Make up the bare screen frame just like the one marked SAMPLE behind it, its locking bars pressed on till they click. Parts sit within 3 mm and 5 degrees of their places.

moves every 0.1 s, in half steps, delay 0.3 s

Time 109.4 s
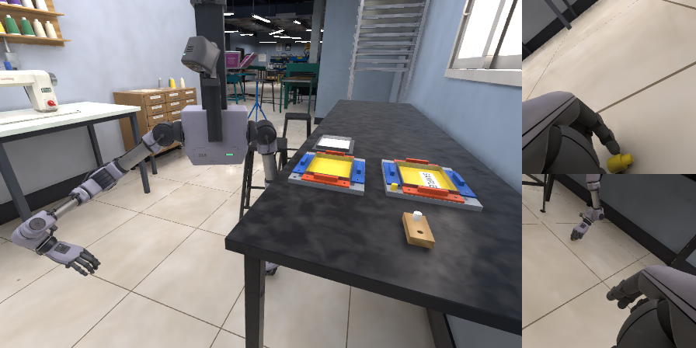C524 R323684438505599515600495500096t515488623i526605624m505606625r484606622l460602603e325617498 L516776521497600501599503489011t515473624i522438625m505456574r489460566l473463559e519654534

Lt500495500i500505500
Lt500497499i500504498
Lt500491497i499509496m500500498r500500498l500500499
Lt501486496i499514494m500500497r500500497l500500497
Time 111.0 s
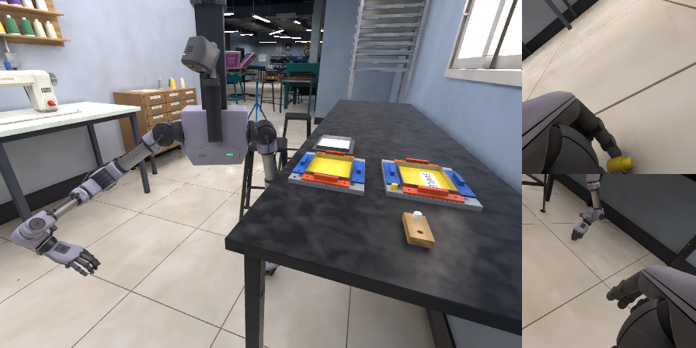C524 R323684438505599515600495500096t515488623i526605624m505606625r484606622l460602603e325617498 L515776521497600501599503489003t514468624i521444625m505456565r488459558l473462553e519654535

L481460497
L482470495
L489486496
hold
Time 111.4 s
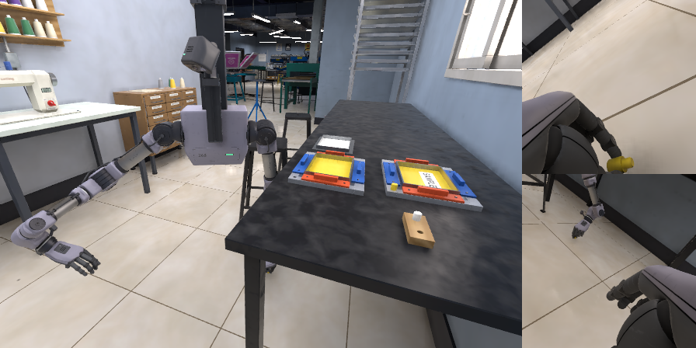C524 R323684438505599515600495500096t515488623i526605624m505606625r484606622l460602603e326617498 L514770521497600501599503489003t514468624i521444625m505456563r488459557l472461551e518653547

hold
hold
hold
L484484498500504500500
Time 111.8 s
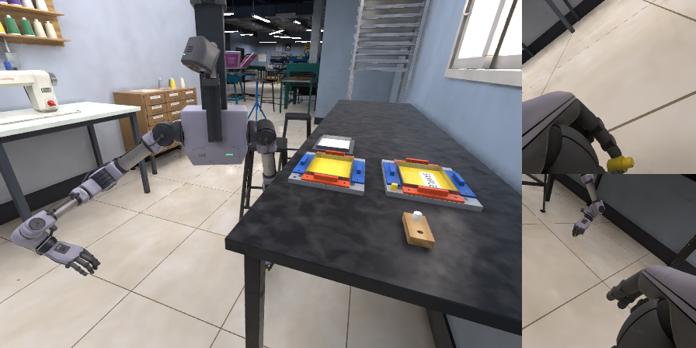C524 R323684438505599515600495500096t515488623i526605624m505606625r484606622l460602603e325617498 L512766520497600501599503489004t514468624i521444625m505455562r488458556l472460551e516652553

L467466495502506499500
L447448495504508498500
L435438492504510498500
L435436492502510499500
